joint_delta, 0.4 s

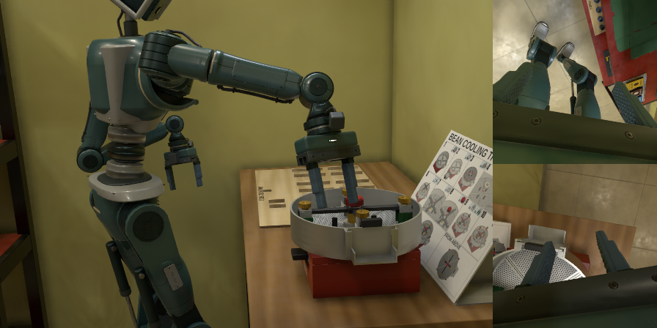R joints 67 124 -87 89 -99 66 69, 115 -761 232, -7 -37 -93, -99 14 2, 57. L joints -22 14 -12 135 22 -105 50, 227 156 37, 0 -24 -97, 44 -87 22, 110. Torso joints 485. Base. Camera -527 -1516 549, 50 83 -24, 85 -52 -5

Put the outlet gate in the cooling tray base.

R559534472308721644031503 L500500500499500500500500 B500500500
